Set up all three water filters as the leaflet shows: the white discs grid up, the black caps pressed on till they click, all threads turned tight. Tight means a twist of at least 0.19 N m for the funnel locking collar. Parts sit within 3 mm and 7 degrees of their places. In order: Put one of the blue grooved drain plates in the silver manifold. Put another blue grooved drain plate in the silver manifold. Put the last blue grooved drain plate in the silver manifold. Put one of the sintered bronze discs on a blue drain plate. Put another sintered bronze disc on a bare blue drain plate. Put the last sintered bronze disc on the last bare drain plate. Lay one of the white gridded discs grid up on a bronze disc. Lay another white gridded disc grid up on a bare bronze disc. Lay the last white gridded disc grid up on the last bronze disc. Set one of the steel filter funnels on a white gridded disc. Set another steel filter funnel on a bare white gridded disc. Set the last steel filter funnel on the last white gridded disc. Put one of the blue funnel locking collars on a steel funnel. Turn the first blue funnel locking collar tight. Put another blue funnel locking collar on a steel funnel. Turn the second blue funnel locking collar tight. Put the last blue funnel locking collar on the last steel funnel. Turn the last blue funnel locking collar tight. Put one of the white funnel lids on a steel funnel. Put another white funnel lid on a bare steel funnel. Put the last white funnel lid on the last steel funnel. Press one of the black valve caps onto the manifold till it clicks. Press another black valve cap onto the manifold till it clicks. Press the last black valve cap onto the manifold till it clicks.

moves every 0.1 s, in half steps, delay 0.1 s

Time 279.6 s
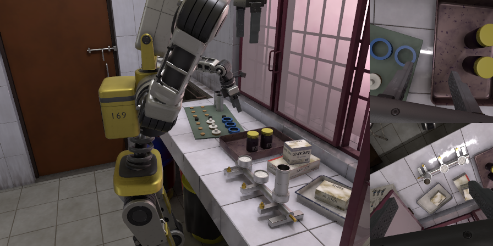C522 R541526462500600500487500599110e509506407 L556626599533594509527500404056e473569621

L489504612500476500500
L487504614500474500500
L487506612500474500500
L487506612500476500500
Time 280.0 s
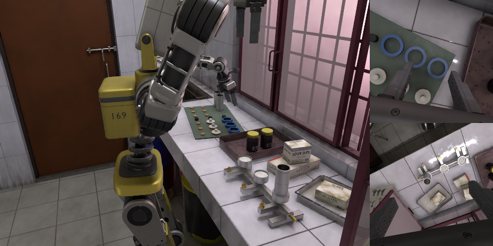C522 R541526462500600500487500599110e509506407 L554627620532594514542499409056e465569622

L487504612502476502500
L487504612502474500500
L487504612500474500500
L487504612500474500500
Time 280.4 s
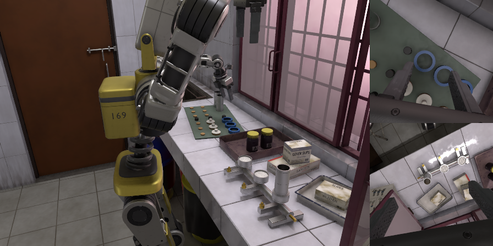C522 R541526462500600500487500599110e509506407 L550628647527594520560499420056e464569622

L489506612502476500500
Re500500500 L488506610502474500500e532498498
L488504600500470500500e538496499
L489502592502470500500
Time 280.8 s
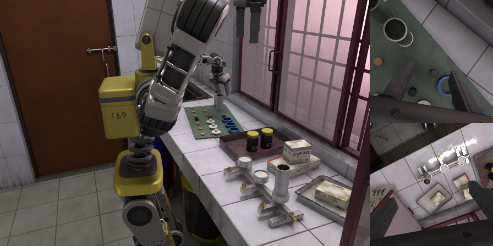C522 R541526462500600500487500599110e509506407 L548629667524594524573499432056e471569621

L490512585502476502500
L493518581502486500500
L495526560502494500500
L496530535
